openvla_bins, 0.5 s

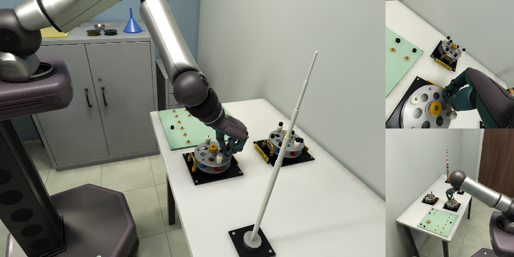R 100 62 659, -2 82 58, 98 -10 17, 0, tips 15 41 124, 24 49 125, 6 47 123, -10 41 60, -22 40 54. Base. Camera 486, 4 -82 -57

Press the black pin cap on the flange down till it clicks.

142 89 127 127 137 135 0 128 128 128 128 128 128 128 127 127 128 128 128 128 128 128 128 128 128
